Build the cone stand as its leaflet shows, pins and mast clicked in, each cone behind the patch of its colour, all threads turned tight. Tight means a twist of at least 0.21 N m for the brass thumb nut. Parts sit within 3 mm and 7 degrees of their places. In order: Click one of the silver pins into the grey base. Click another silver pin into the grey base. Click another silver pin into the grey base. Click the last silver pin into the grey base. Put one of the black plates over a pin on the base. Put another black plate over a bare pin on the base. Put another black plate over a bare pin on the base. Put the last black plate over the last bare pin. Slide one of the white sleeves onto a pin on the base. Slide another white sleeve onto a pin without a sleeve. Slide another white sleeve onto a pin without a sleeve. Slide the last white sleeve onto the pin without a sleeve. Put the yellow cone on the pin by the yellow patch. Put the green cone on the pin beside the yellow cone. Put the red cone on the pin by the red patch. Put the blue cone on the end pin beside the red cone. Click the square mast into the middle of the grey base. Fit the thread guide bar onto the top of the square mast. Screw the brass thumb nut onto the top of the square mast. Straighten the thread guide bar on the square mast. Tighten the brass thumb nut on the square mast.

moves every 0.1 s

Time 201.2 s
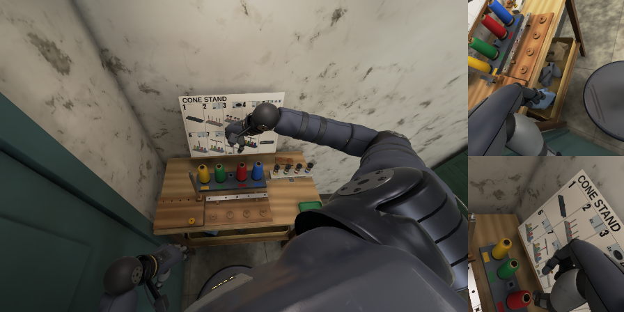C551 R496625361501600499430501571016t515524624i515567625m506544573r490540565l479539559e591585325 L446670268486596476442472423096t515512623i521394624m504394625r487393622l472396602e439630185 E467552

R474502489500481500500t499500500i499503500m500500502r500500501l500500501
R473502489500481500500
R472502488500481501500
R471502487500481501500
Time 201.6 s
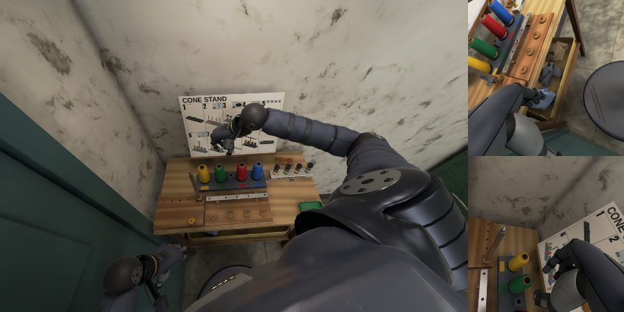C551 R485626357501600500414501552017t515525624i515569625m506544574r490540566l478539560e583589328 L446670268486596476442472423096t515512623i521394624m504394625r487393622l472396602e439630185 E467552

R470502487500481500500
R469502486500481500500
R466503486500481501500
R464504485500481501500
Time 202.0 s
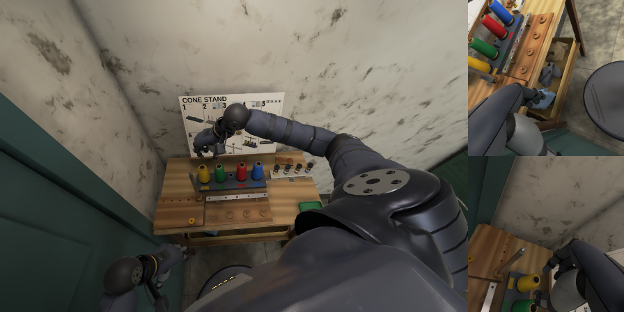C551 R470627351500600500402500522017t515524624i515569625m506544575r490540566l478539560e572594332 L446670268486596476442472423096t515512623i521394624m504394625r487393622l472396602e439630185 E467552

R462506484500481500500
R462508484500481500500
R470512487499484501500
R481515492500488501500
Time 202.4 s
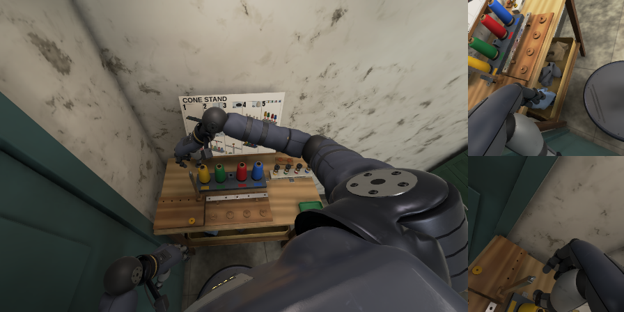C551 R457630345500600500400500498017t515524624i515569625m506544575r490540566l478539560e557598335 L446670268486596476442472423096t515512623i521394624m504394625r487393622l472396602e440630185 E467552

R492511497500494500500 L500500500
R498504499500498500500
hold
hold
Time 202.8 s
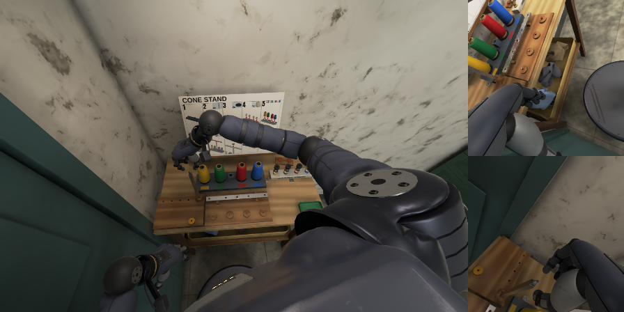C551 R454633344500600500400500492017t515524624i515569625m506544575r490540566l478539560e554599335 L446670268486596476442472423096t515512623i521394624m504394625r487393622l472396602e439630185 E467552

R500504500t500503500i500498500
R500509499t501504500i501497500m500500499
R499515499t500502500i500498500m500500499
R499520499t500504499i500496499
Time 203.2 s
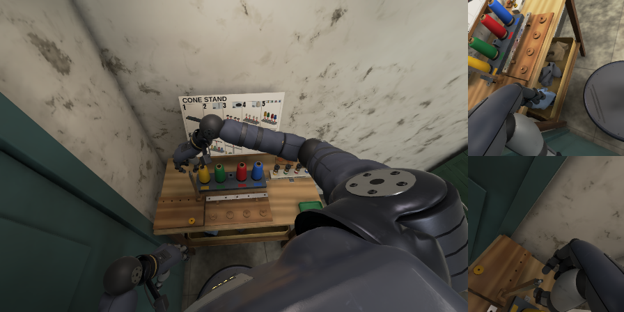C551 R454638344500600500400500493013t515527624i515567625m506544574r490540566l478539560e555600334 L446670268486596476442472423096t515512623i521394624m504394625r487393622l472396602e439630185 E467552

R500522499t501510498i501490498m500500498r500500497l501500498
R500521499t500501500i500499500m500500501r500499500l501500500
R500517500500500501500t501505499i501495499m500500499r500500499l500500499
R500512500t499494501i499506501m500500502r500500502l500500501
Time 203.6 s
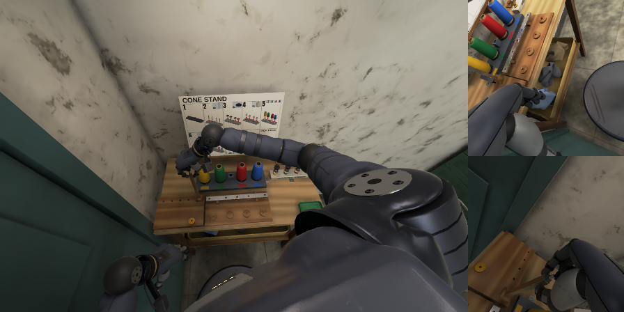C551 R454646344500600500400500493004t516533623i516561624m506543573r490540565l479539559e555603331 L446670268486596476442472423096t515512623i521394624m504394625r487393622l472396602e439630185 E467552

R500506500m500500501
Ri499505501r500500501
R500500500t500498501
hold
Rt500504500i500497500
Rt500506500
